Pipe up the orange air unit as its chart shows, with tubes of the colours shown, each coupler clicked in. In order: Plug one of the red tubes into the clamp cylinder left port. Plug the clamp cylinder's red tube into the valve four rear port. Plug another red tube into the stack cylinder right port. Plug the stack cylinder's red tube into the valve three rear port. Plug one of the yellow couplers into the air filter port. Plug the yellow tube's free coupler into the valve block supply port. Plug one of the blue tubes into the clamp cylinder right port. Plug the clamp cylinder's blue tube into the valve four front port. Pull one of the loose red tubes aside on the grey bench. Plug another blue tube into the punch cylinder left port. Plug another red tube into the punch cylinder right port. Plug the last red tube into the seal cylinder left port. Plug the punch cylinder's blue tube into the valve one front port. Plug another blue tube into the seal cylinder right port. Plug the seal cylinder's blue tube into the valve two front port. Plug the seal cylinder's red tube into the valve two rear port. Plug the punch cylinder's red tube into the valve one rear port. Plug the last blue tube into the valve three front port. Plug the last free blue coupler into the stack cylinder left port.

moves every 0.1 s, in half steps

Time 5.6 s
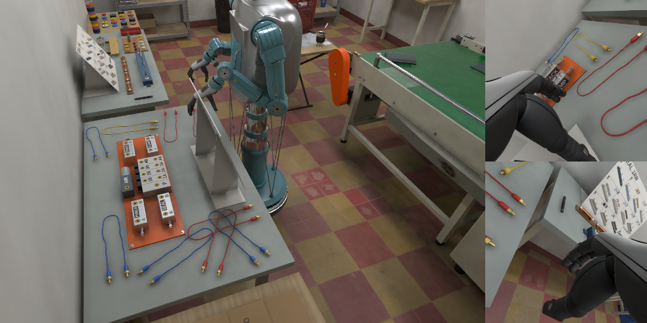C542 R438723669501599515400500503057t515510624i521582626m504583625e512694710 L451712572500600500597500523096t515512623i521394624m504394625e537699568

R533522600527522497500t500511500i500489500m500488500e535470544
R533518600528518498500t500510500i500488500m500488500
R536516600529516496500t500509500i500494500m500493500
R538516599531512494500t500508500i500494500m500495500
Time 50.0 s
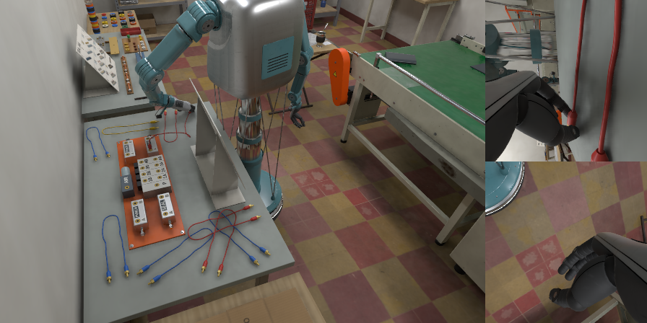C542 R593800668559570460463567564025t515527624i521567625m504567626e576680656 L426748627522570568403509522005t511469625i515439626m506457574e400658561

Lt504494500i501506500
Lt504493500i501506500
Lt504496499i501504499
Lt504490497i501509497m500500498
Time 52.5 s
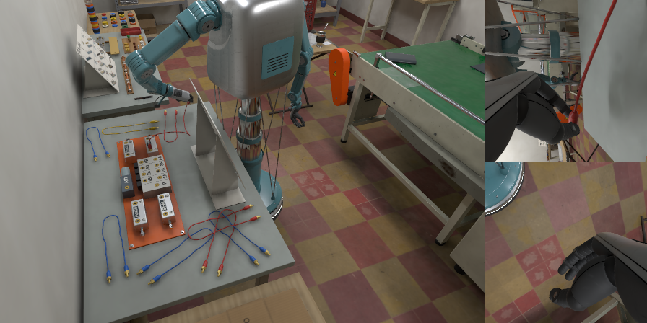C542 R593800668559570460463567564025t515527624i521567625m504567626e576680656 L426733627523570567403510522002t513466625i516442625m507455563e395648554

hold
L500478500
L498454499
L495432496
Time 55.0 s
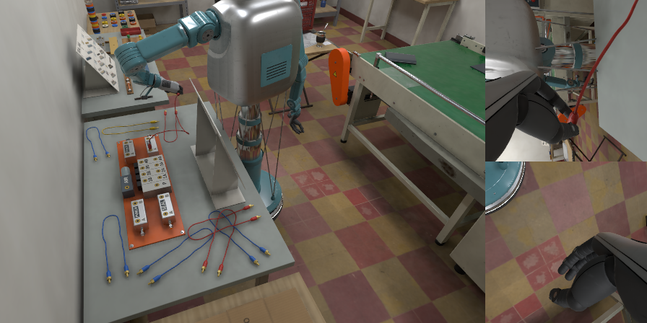C542 R593813668559570460463567564025t515527624i521567625m504567626e571691658 L417715616523570567403510522002t512466625i516442625m507455563e392634539

R500542500e501542498 L500540500e498540499
R499538502e506540494 L500538500e498538499
R499528502e525532480 L500528500e499530498
R499514502e522518482
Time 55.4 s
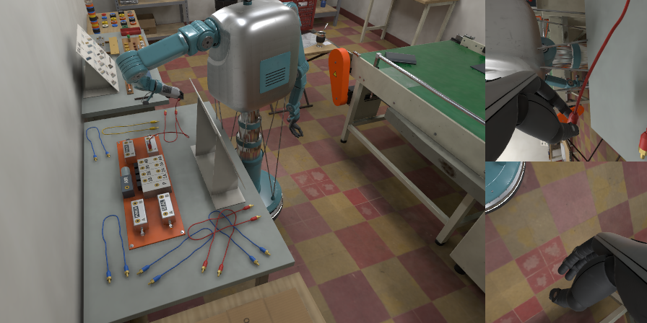C542 R593820668560570460463568564025t515527624i521567625m504567626e573699656 L416722616523570567403510522002t512466625i516443625m507455563e391642539

hold
hold
R501500498
hold
hold
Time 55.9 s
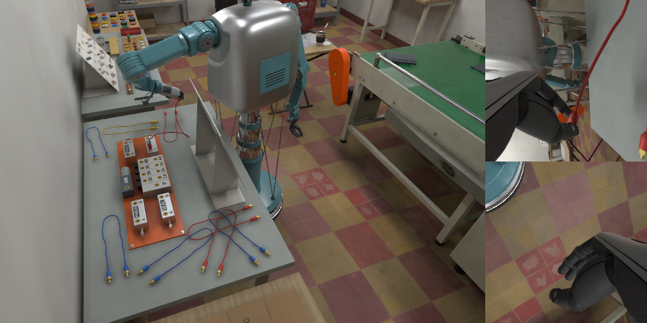C542 R593820668559570461463567564025t515527624i521567625m504567626e574700655 L417722616523570567403510522002t512466625i516443625m507455563e391642539

L498500499
L485492495500492500500
L470486489500482500500
L457486483500472500500
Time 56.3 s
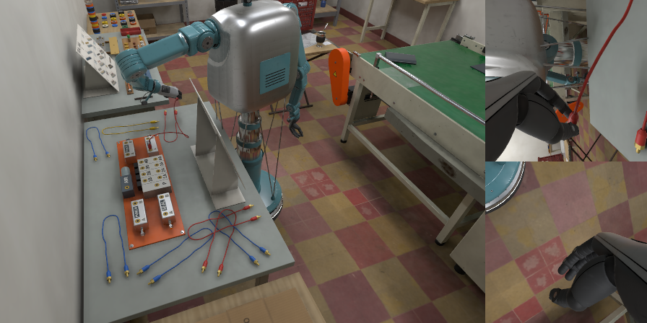C542 R593820668559570460463567564025t515527624i521567625m504567626e574700655 L413720615519570569402510516002t512466625i516443625m507455563e391639538

L447490482500466500500
L437494479500464500500
L429496479500464500500
L417498477500462500500
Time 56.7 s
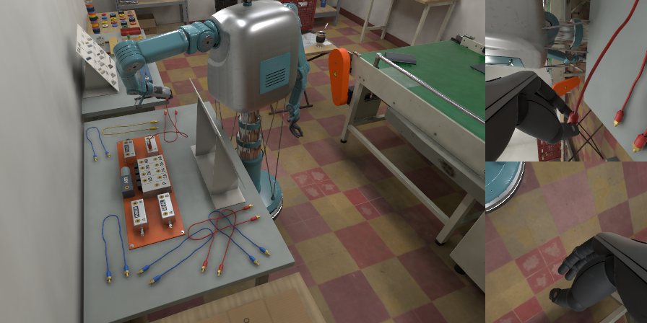C542 R593820668559570460463567564025t515527624i521567625m504567626e574700655 L400718611501571571401510491002t512466625i516443625m507455563e392630536

L411498475500462500500
L406500478502464501500
L402500479502464501500
L401500482500466500500
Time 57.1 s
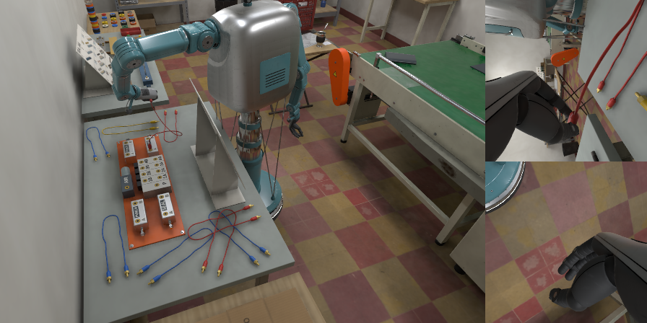C542 R593820668559570460463567564025t515527624i521567625m504567626e574700655 L380718606482570569407511465002t512466625i516443625m507455563e392628535

L400498484499466502500
L399498488499466502500
L398498490500466500500t502489497i501509497
L400500493500466500500t503487496i502511497
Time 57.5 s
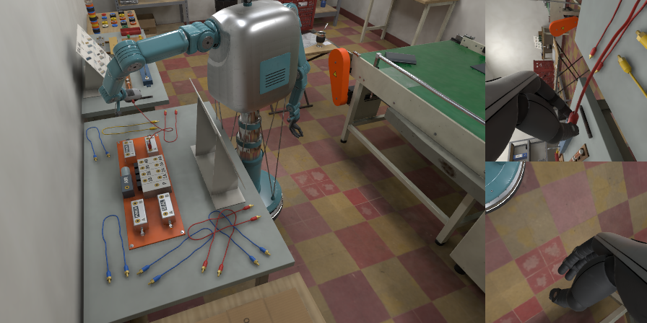C542 R593820668559570460463567564025t515527624i521567625m504567626e574700655 L358718603466570563418511444002t512466625i516443625m507455563e392632536

L399500495499466502500t503485496i502512496
L399498496499464502500t503484495i502514495
L400498499500464500500t503483494i502516494
L403500502500462500500t504483494
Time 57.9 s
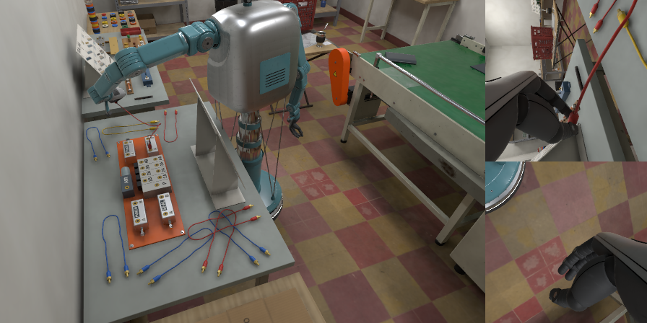C542 R593820668559570460463567564025t515527624i521567625m504567626e574700655 L336718601452571552434511425001t511465624i516442626m507455563e391639538

L409500504499462502500
L417500506499462502500
L425500507499466502500
L437502508500476500500
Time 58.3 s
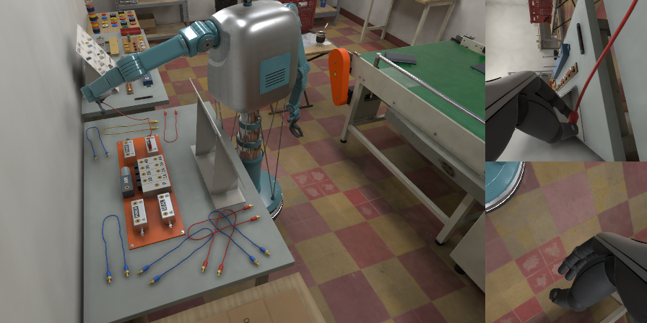C542 R593820668559570460463567564025t515527624i521567625m504567626e574700655 L318718602440570538456510411001t511465624i516442626m507455563e390646543

L450504508500486500500
L471502506t503485496i502514495
Lt503490497i502509497
Lt503492498i501508498
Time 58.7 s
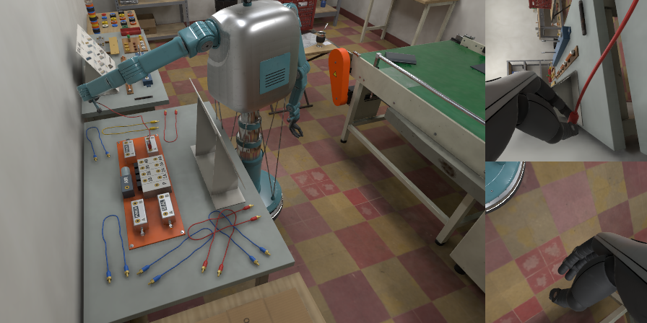C542 R593820668559570460463567564025t515527624i521567625m504567626e574700655 L311718603438571534461511408001t511465625i516442626m507455563e388650548

hold
Li501508497
hold
hold
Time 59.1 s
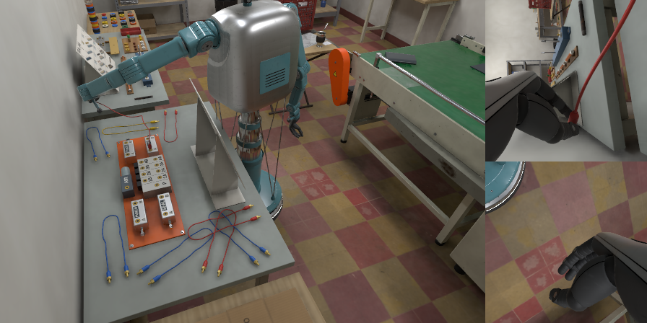C542 R593820668559570460463567564025t515527624i521567625m504567626e574700655 L311718603438570534461510408002t512466625i516442626m507455563e388650548

L501474498
L502446492
L507420477
L512410462500500500500
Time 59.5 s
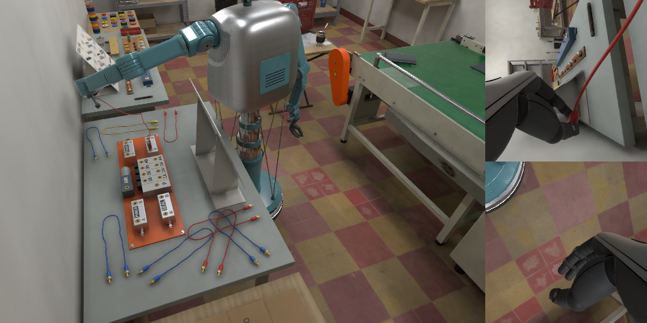C542 R593820668559570460463567564025t515527624i521567625m504567626e574700655 L312708601438570534462510408002t512466625i516442626m507455563e389642542

L519418439t501490497i501509497
L526434422t501488497i501511497
L530454409t502487496i502512496
L528470406t502486495i502514495
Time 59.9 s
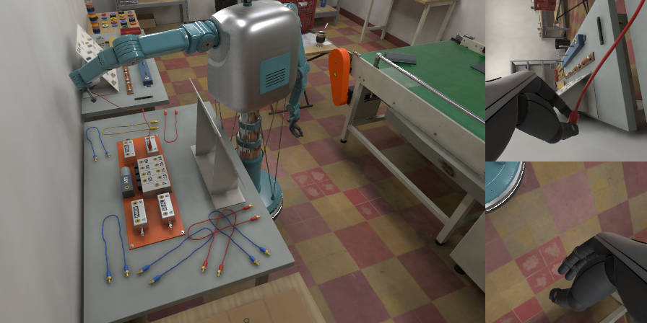C542 R593820668559570461463567564025t515527624i521567625m504567626e574700655 L317694585437570534462510408001t512465625i516442626m507455563e393623534

L524486422t503484495i503516494
L517494443t503483494i503517494
L509500469t503485495i503514495
Lt502490497i501509497
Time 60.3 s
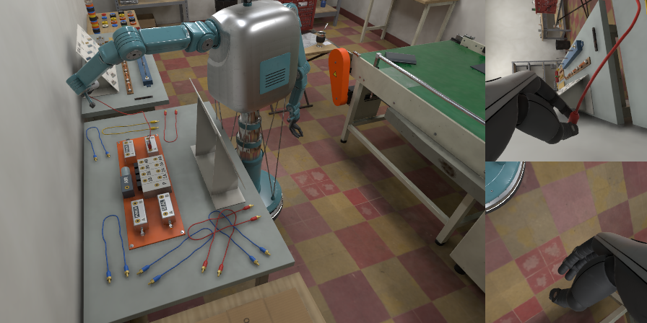C542 R593820668559570461463567564025t515527624i521567625m504567626e574700655 L321692573437570534462510408001t511465624i517443626m507455563e396618532

Lt502492498i500508498
Li500508497
hold
hold
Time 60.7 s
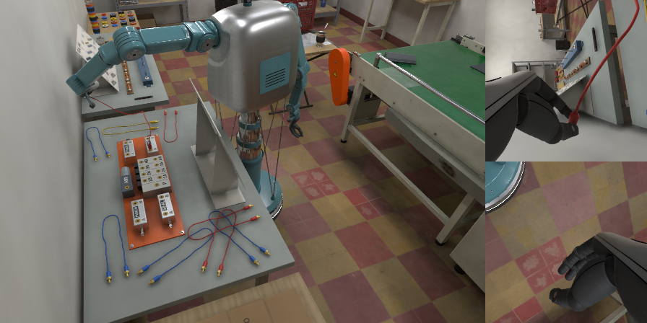C542 R593820668559570460463567564025t515527624i521567625m504567626e574700655 L321692572438570534461510408002t511466625i516442626m507455563e396618532

hold
hold
R500496500e500496500 L500496500
R499484502e500484500 L500482500e504488493
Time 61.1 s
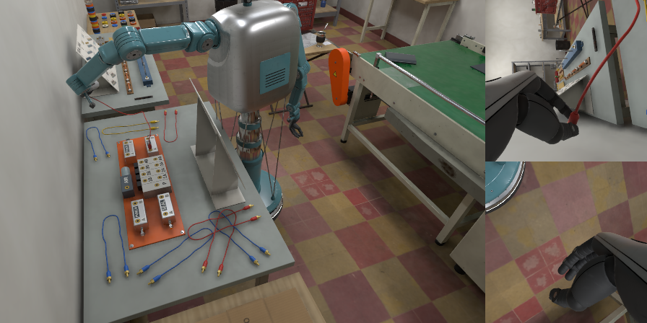C542 R593820668559570460463567564025t515527624i521567625m504567626e574700655 L321692573438570534461510408002t511466625i516442626m507455563e396617532

R499468502e501468496 L500466500e504472493
R500452500e510456486 L500452500e504458493
R501444498e521450479 L501444498e506450495
R500450500e512454489 L500452500e504456495
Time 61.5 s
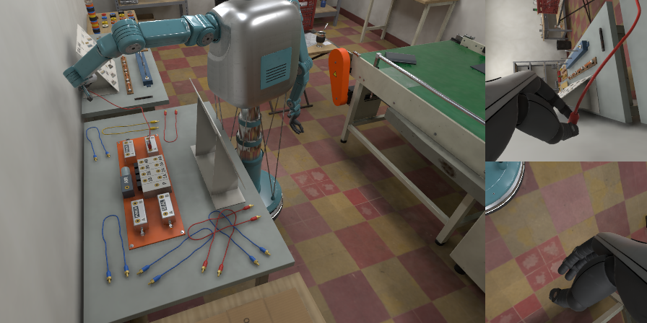C542 R592811668559570461463567564025t515527624i521567625m504567626e577691652 L320682572438570534462510408002t511466625i516442626m507455563e397610531

R500456500e501458496 L500458500e501460496
R500458500e499458498 L499458502e501460498
R500460500e496460501 L500462500e501462498
R501472498e476466516 L500474500e498470499
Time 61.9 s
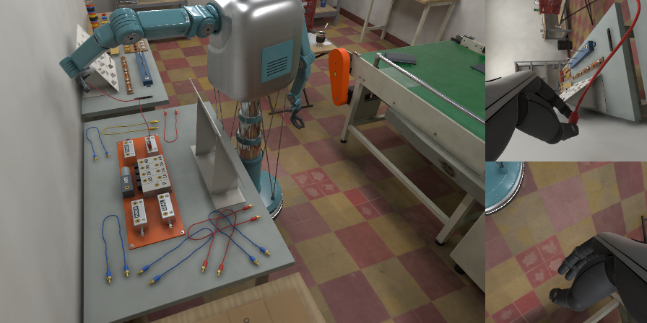C542 R593802668559570460463567564025t515527624i521567625m504567626e577683652 L321674573438570534461510408002t511466625i516442626m507455563e397601530

L500488500
hold
hold
hold
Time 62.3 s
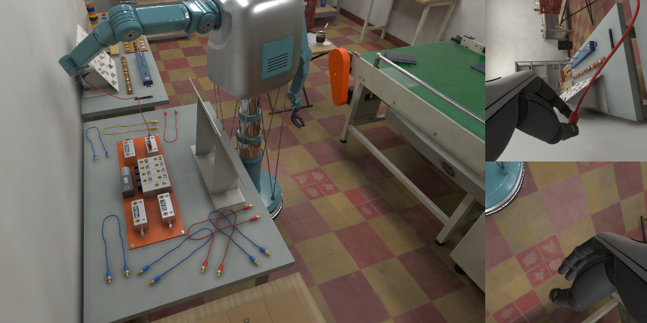C542 R592800668560570460463567564025t515527624i521567625m504567626e574681654 L321672573438570534461510408002t511466625i516442626m507455563e397600530

hold
hold
hold
B498502506
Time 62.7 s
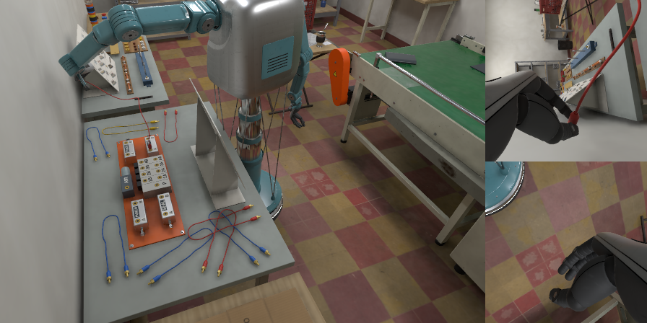C542 R593800668559570460463567564025t515527624i521567625m504567626e574680654 L321672573438570534461510408002t511466625i516442626m507455563e397599530

B492506520
B484511537
B479514551
B476516558
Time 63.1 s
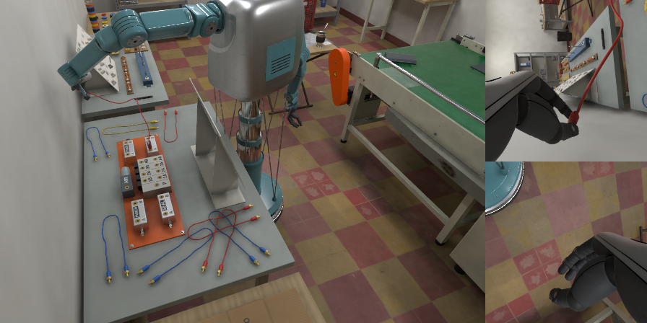C542 R587800669563570467457567560025t515527624i521567625m504567626e569680653 L326672547435570527471510405002t511466625i516442626m507455563e406599512

B477516557
B481513547
B487509531
B495504513
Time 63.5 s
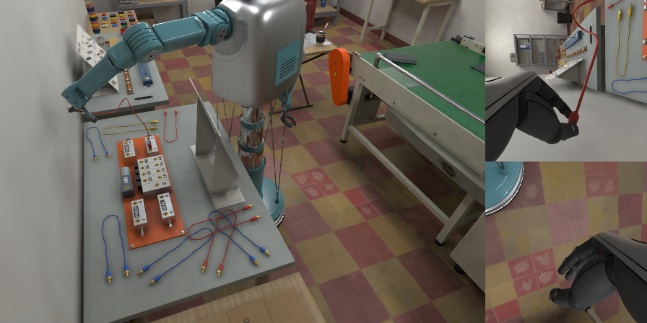C542 R578800669567570476449567553025t515527624i521567625m504567626e563680651 L337672510431570518485511402002t511466625i516442626m507455563e421599488

hold
hold
L499500502
hold
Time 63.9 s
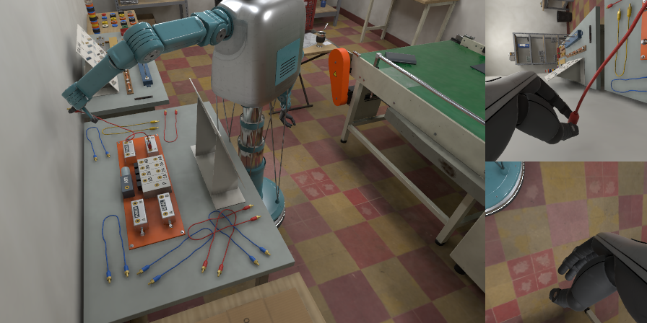C542 R578800670567570476449567553025t515527624i521567625m504567626e563680651 L337672511431570518485510402002t511466625i516442626m507455563e422599488

hold
hold
hold
hold
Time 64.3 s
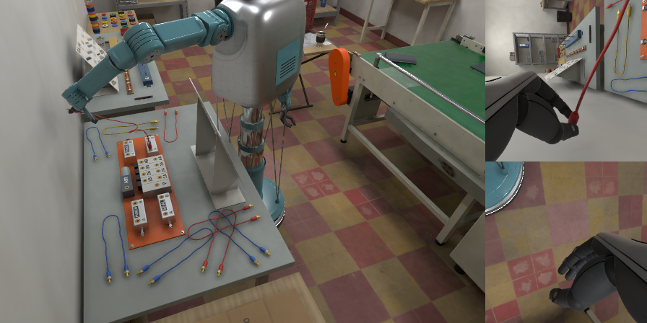C542 R578800670567570476449567553025t515527624i521567625m504567626e563680651 L337672511431570518485510402002t511466625i516442626m507455563e422600488

hold
L503500502499494495500
L507500504497486486500
L513506506496478479500
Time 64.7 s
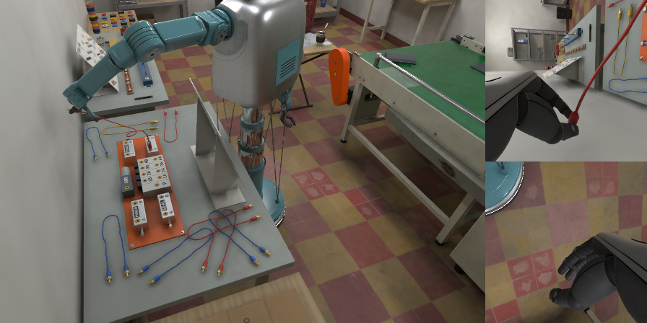C542 R578800670567570476449567553025t515527624i521567625m504567626e563680651 L338672511434574514490510401002t511466625i516442626m507455563e422597488

L517514506498474476500
L519520507500472472500t502490497
L517524506500470472500t503488497i502510497
L519526507500470472500t502490497i501508497
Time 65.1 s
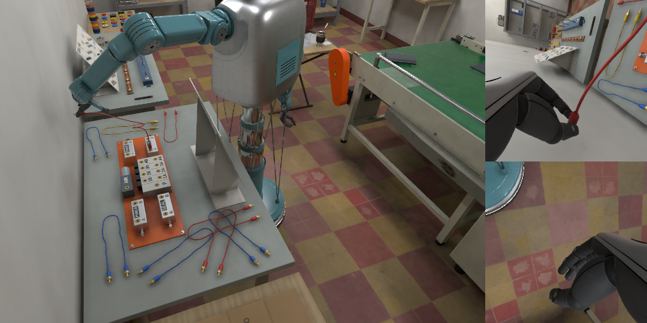C542 R578800670567570476449567553025t515527624i521567625m504567626e563680651 L342677511447585501512509401002t511466625i516442626m507455563e423592489

L520528505503472472500i501508498
L523532504505472473500
L523536504507472474500t502491498
L526536504508472475500i502509497
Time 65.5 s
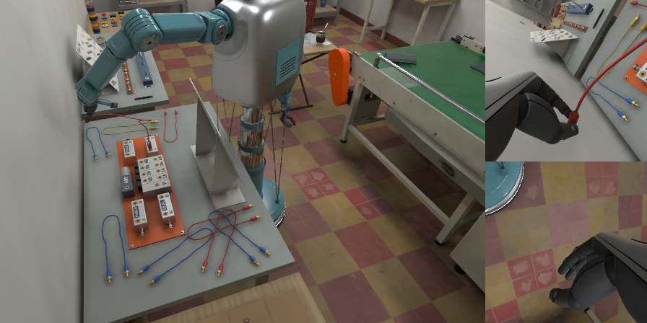C542 R578800670567570476449567553025t515527624i521567625m504567626e563680651 L348684512466594495534507406001t512465624i516442626m507455563e421591491

L527538502509472473500
L527538502511472474500
L527540502512470477500
L531542500513470478500
